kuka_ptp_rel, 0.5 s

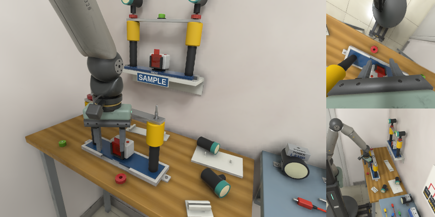R joints 89 18 4 129 -2 32 -26, 76 -378 110, 1 0 -100, 84 54 0, 51. Torso joints 517. Base. Camera -216 -95 394, 41 -83 -38, -88 -46 7

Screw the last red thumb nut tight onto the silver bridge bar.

PTP_REL {A1 5.13, A2 6.42, A3 0.94, A4 1.48, A5 -3.26, A6 -7.76, A7 -13.36}
